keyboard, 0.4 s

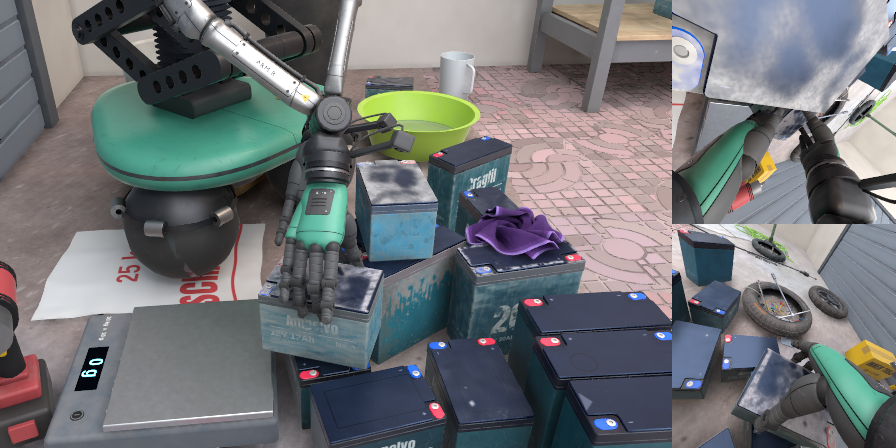R 10 478 663, 17 99 -4, -29 1 -96, 96, tips 25 -6 124, 24 132 109, 7 103 127, -20 103 123, -35 118 92. L -43 394 752, -28 -23 -93, -5 -97 25, 33, tips 56 -104 75, 27 -144 97, 6 -159 94, -17 -145 97, -40 -123 85. Camera 671, 0 50 87, 100 -1 0

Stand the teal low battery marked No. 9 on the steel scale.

R> a1 s1 x2 middle 0 2 0 ring 0 1 0 L> d1 f1 w5
